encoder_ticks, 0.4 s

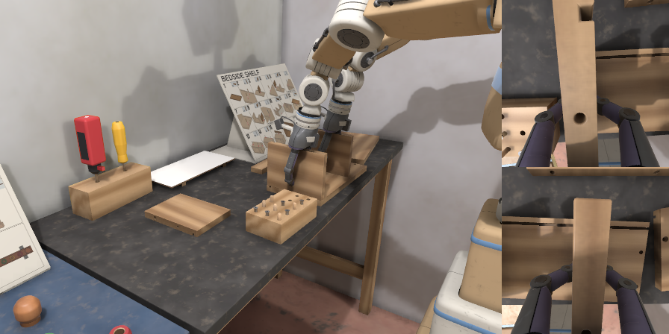R joints 90 -7 -126 54 -54 10 -112, 501 -92 51, 17 0 -98, 0 -100 0, 10, tips 0 -13 145, 0 13 146. L joints 89 -9 -126 52 -56 10 -113, 500 88 50, 17 0 -99, -1 -100 -1, 9, tips 0 13 146, 0 -13 147. Torso joints 528. Base. Camera 47 887 430, 56 -75 -36, -80 -59 0
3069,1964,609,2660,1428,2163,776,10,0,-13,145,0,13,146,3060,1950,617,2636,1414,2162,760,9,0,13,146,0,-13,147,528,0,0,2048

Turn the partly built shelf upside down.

3076,1968,613,2671,1425,2160,779,0,0,24,118,0,-38,101,3068,1955,624,2653,1409,2157,766,0,0,-27,117,0,38,101,529,0,0,2048
